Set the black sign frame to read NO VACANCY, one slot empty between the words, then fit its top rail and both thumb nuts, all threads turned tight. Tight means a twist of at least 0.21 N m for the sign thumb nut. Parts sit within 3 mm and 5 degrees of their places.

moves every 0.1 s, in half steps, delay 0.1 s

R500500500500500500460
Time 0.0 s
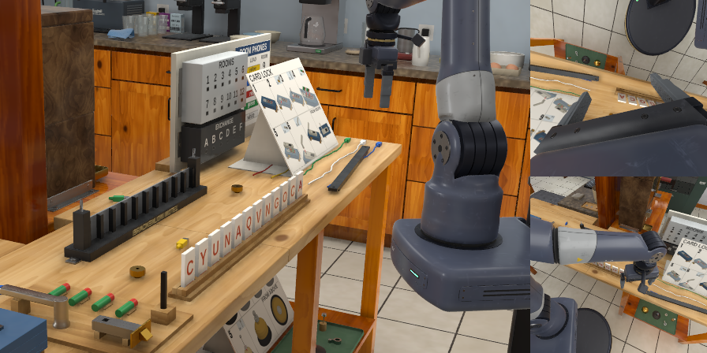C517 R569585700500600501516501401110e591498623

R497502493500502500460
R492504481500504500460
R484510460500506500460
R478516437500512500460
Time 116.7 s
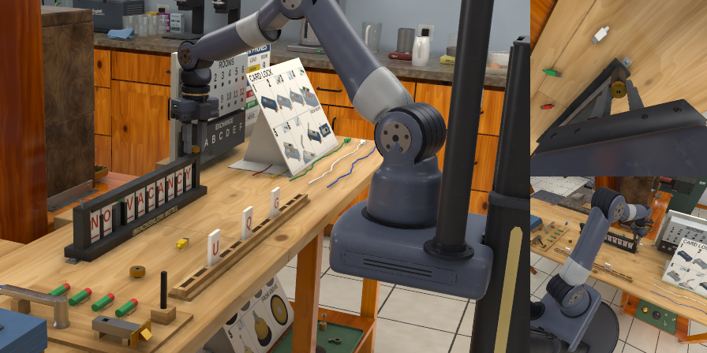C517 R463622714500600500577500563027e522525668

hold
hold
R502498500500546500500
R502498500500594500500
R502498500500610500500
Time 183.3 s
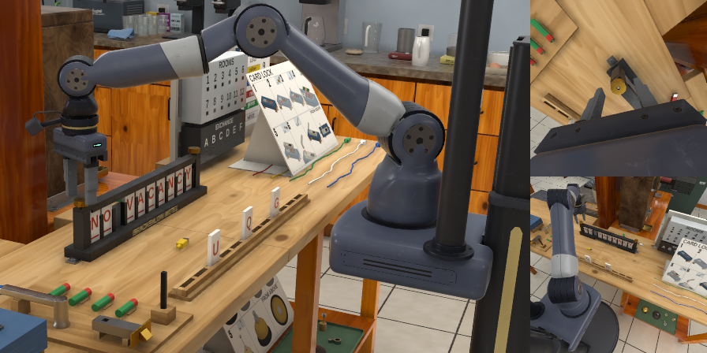C517 R417616607500600500429500570063e499537617

R525418491
R542420484
R559438479
R565460475
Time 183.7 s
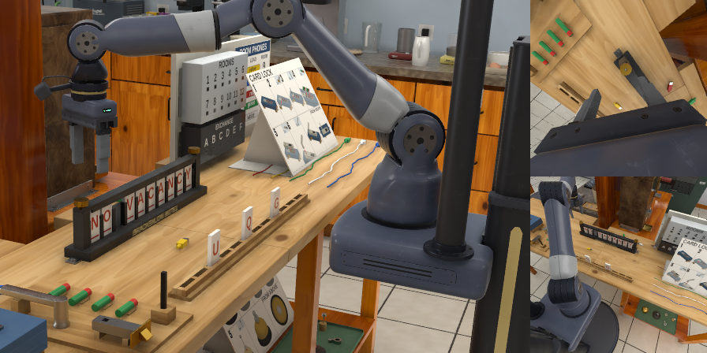C517 R426601604499600500429499570070e508526616

R553478480
R535488489
R516494497
R508498499
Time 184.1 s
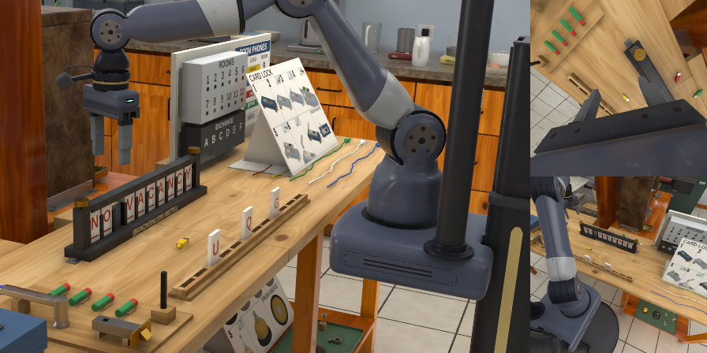C517 R433598600499600500429499570070e514519615

hold
hold
hold
hold
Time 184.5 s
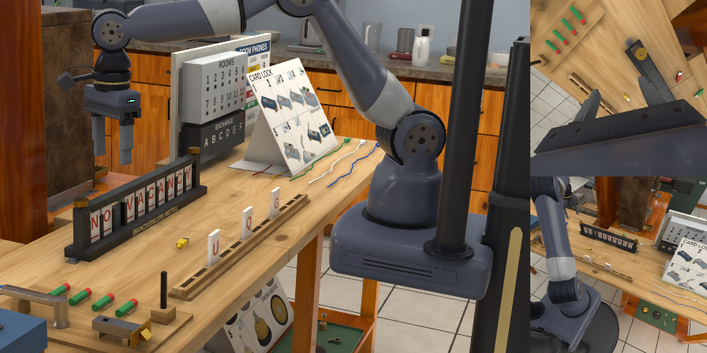C517 R434598600500600500429500570070e514519615

hold
hold
hold
hold
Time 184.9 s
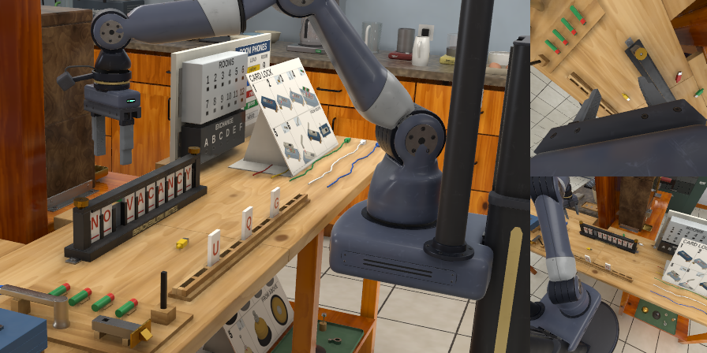C517 R434598600500600500429500570070e514519615

done
